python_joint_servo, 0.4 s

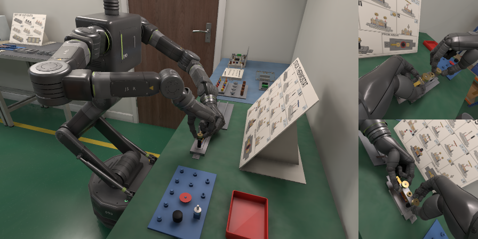R joints 78 71 -79 101 84 -50 0, 509 -326 68, 0 1 -100, 86 50 1, 15, tips 15 30 125, 24 60 126, 7 60 126, -10 40 66, -22 39 59. L joints 67 -1 -83 61 91 -17 41, 513 -266 34, -32 -82 -47, -93 36 0, 5, tips 16 -32 124, 15 -61 125, 7 -44 65, -10 -42 57, -21 -41 52. Torso joints 253. Base. Camera 628 -962 491, -25 83 -50, 95 30 1
right.servo_j([1.367, 1.236, -1.372, 1.771, 1.473, -0.873, -0.002])
right.gripper.move(0.015)
right.move_thumb(0.015, 0.030, 0.125)
right.move_index(0.024, 0.060, 0.126)
right.move_middle(0.007, 0.060, 0.126)
right.move_ring(-0.010, 0.040, 0.066)
right.move_little(-0.022, 0.039, 0.059)
left.servo_j([1.164, -0.020, -1.452, 1.059, 1.590, -0.290, 0.717])
left.gripper.move(0.005)
left.move_thumb(0.016, -0.032, 0.124)
left.move_index(0.015, -0.061, 0.125)
left.move_middle(0.007, -0.044, 0.065)
left.move_ring(-0.010, -0.042, 0.057)
left.move_little(-0.021, -0.041, 0.052)
torso.move(0.253)
base.move(0.000, 0.000, 0.000)

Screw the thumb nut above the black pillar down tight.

right.servo_j([1.354, 1.195, -1.372, 1.942, 0.937, -1.115, 0.946])
right.gripper.move(0.000)
right.move_thumb(0.016, 0.040, 0.122)
right.move_index(0.023, 0.056, 0.125)
right.move_middle(0.006, 0.056, 0.124)
right.move_ring(-0.010, 0.040, 0.063)
right.move_little(-0.021, 0.039, 0.056)
left.servo_j([1.162, -0.021, -1.447, 1.056, 1.599, -0.296, 0.706])
left.gripper.move(0.000)
left.move_thumb(0.016, -0.041, 0.122)
left.move_index(0.016, -0.057, 0.124)
left.move_ring(-0.010, -0.043, 0.057)
